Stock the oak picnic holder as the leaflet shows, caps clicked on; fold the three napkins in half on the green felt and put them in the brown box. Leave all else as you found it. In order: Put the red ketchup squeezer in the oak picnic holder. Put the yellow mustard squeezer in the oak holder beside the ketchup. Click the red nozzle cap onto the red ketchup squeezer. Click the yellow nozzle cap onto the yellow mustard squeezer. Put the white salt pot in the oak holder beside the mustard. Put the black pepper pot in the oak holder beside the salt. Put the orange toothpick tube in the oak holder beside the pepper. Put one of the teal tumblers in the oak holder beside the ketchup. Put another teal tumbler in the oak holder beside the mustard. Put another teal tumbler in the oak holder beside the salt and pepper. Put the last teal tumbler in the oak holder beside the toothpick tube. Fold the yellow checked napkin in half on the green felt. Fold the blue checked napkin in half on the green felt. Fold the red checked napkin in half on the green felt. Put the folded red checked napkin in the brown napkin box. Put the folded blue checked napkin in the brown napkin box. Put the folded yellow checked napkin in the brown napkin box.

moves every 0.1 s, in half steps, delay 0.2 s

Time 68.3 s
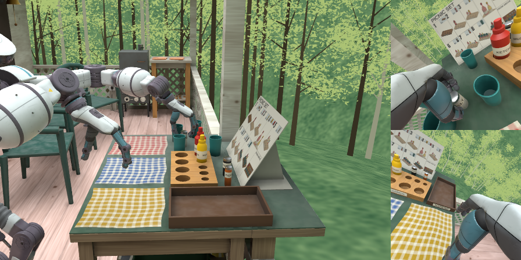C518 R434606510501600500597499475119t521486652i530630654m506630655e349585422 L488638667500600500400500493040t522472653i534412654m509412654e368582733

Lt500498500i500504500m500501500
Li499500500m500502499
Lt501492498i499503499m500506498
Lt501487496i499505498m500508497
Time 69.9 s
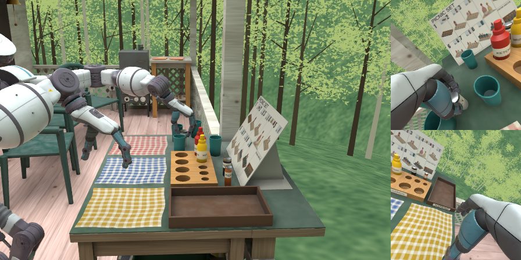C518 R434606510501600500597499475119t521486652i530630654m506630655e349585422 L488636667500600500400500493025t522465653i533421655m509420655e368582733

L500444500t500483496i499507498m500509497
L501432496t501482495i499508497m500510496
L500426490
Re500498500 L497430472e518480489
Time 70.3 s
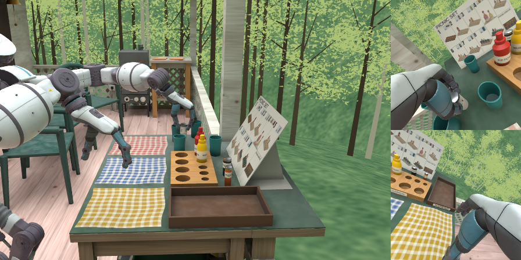C518 R434606510501600500597499475119t521486652i530630654m506630655e349585422 L488625667500600500400500493024t522465653i533421655m509420655e369580733

L493442450e530480484
L489464431e535484477
L489486419e538488475
L491498414e542486472
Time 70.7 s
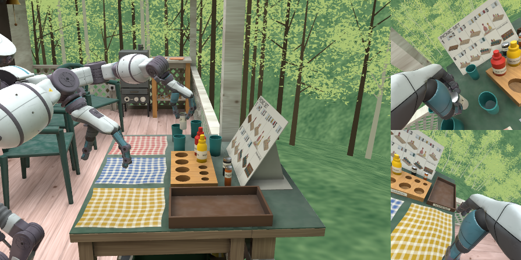C518 R434606510501600500597499475119t521486652i530630654m506630655e349585422 L487612659500600500400500493024t522465653i534421654m509420655e374577730

L491502414e544490472
L492502414e547488465
L495504416e547488465
L501502414e550488460
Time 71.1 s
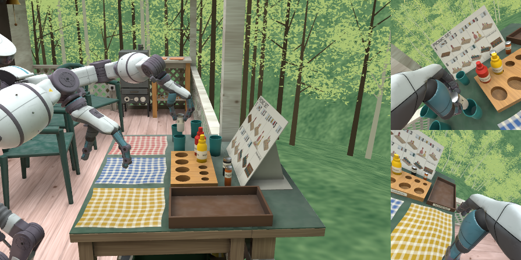C518 R434606510501600500597499475119t521486652i530630654m506630655e349585422 L485611641500600500400500493024t522465653i534421654m509420655e383574723

L503504414e553490456
L505506414e552488452
L507506413e553488448
L507504415e553490446
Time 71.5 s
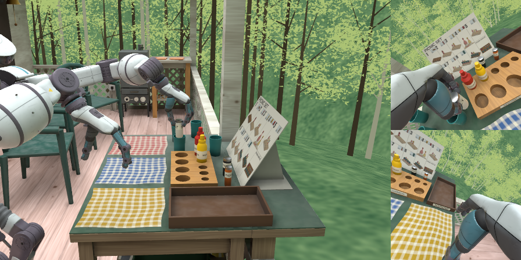C518 R434605510501600499597499475119t521486652i530630654m506630655e349585422 L485612622500600500400500493024t522465653i534421654m509420655e395571714

L507504415e551490444
L509504415e550488440
L509506415
L511506415
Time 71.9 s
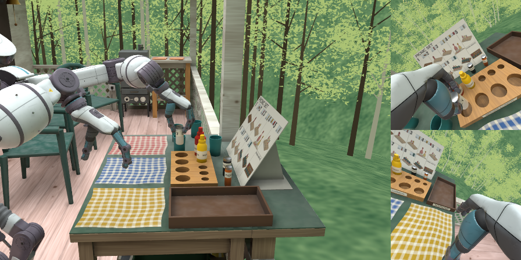C518 R434605510501600499597499475119t521486652i530630654m506630655e349585422 L486613603499600500400499493024t522465653i534421654m509420655e406569701

L516508418
L534512431e541496434
L553516448e534496441
L566518474
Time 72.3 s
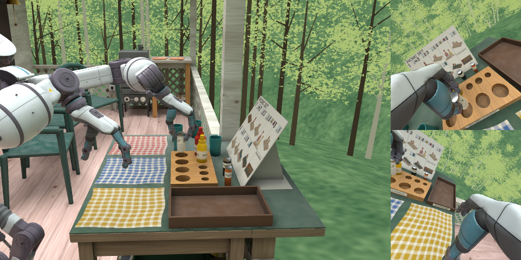C518 R434606510501600499597499475119t521486652i530630654m506630655e349585422 L489615585499600500400499493024t522465653i534421654m509420655e416568687

L570520495
L564518507
L552520509
L534524506e505510493
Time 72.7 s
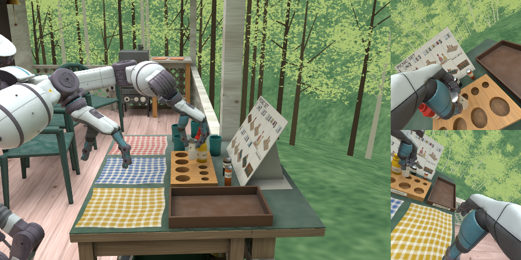C518 R434606510501600500597499475119t521486652i530630654m506630655e349585422 L504619580498600500400498493024t522465653i534421654m509420655e420570679

L517528505e502506498
L505524503
L500514502
L500510502
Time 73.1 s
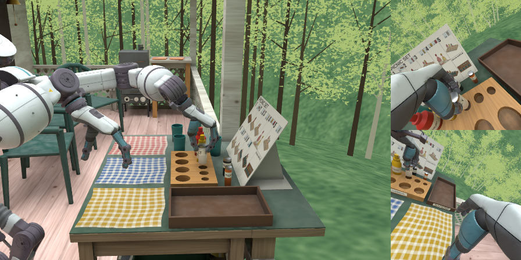C518 R434605510501600500597499475119t521486652i530630654m506630655e349584422 L510624581499600500400499493024t522465653i534421654m509420655e421572677

hold
L500500500
hold
hold
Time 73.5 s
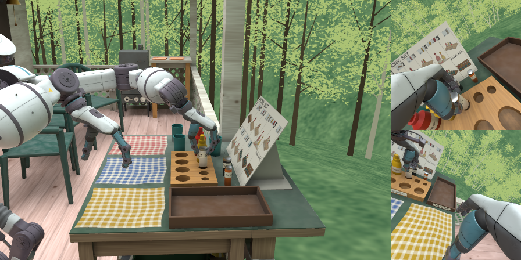C518 R434606510501600500597499475119t521486652i530630654m506630655e349585422 L510626581499600500400499493024t522465653i534421654m509420655e421573678

hold
hold
L500504500
L500508500
L500510500
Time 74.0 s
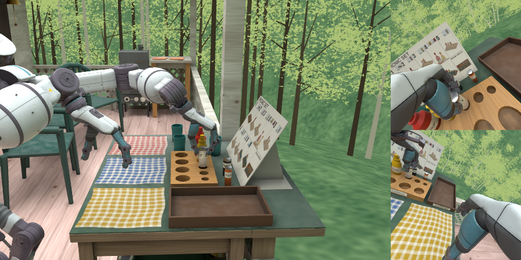C518 R434606510501600500597499475119t521486652i530630654m506630655e349585422 L510626581499600500400499493024t522465653i534421654m509420655e421573678

L500510500
L500510500
L498510500
L498510500
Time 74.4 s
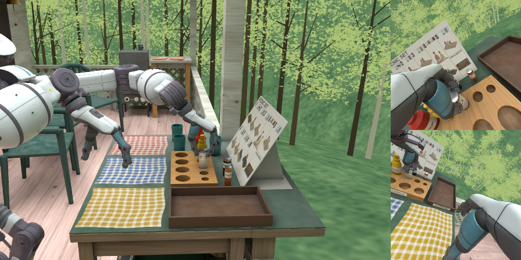C518 R434606510501600500597499475119t521486652i530630654m506630655e349585422 L510628581499600500400499493024t522465653i534421654m509420655e421574678

L500510500
L500510500
L500510498
L500510500
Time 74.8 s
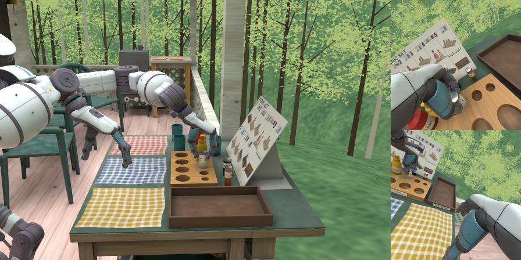C518 R434606510501600500597499475119t521486652i530630654m506630655e349585422 L510631581499600500400499493024t522465653i534421654m509420655e421575678

L500510500
L500510500
L500510500
L500510500
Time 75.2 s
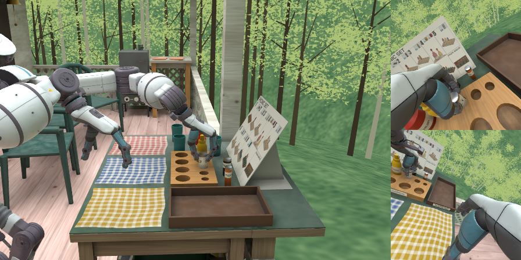C518 R434606510501600500597499475119t521486652i530630654m506630655e349585422 L510633581499600500400499493024t522465653i534421654m509420655e421577678

L500510500
L500512500
L500510500
L500500500
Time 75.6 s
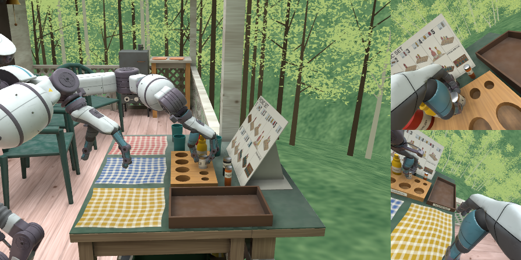C518 R434605510501600500597499475119t521486652i530630654m506630655e349585422 L510635581500600500400500493024t522465653i534421654m509420655e421578678

hold
L500500500
hold
hold
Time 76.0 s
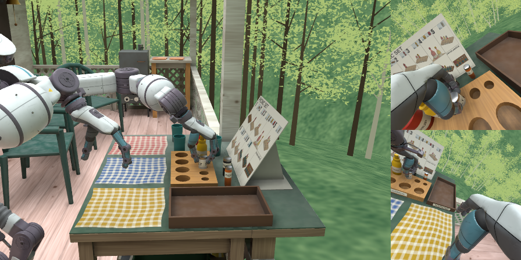C518 R434606510501600500597499475119t521486652i530630654m506630655e349585422 L510635581499600500400499493024t522465653i534421654m509420655e421578678

hold
Lt501486496i499506498m499508497
Lt500495499i500502500m500503499
Lt500501500i500499500m501500500
Lm500499500
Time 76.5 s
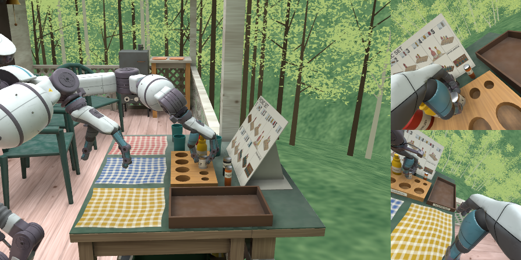C518 R434606510501600500597499475119t521486652i530630654m506630655e349585422 L510635581499600500400499493025t522465653i534421654m509420655e421578678

Li500499500
Lt500501500i500499500m500499500
Lt500502500i500497500m500497500
Lt500507500i500493500m500492500
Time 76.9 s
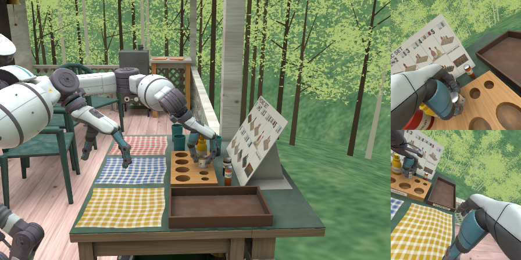C518 R434606510501600500597499475119t521486652i530630654m506630655e349585422 L510635581499600500400499493028t522467653i534419654m509418655e421578678

Lt500509500i500490500m500490499
Lt500508500i500491500m500492499
Lm500496500
hold
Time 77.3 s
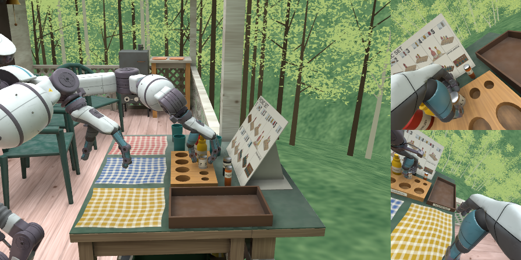C518 R434606510501600500597499475119t521486652i530630654m506630655e349585422 L510635581499600500400499493047t522475653i534409654m509408654e421578678

hold
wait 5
L500494500
L500488500
L500478500
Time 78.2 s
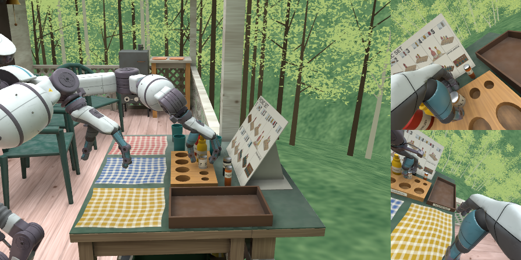C518 R434606510501600500597499475119t521486652i530630654m506630655e349585422 L510635581499600500400499493050t521477653i534407654m509407655e421578678

L500470500
L500458500
L504450499
L516452501e503478491
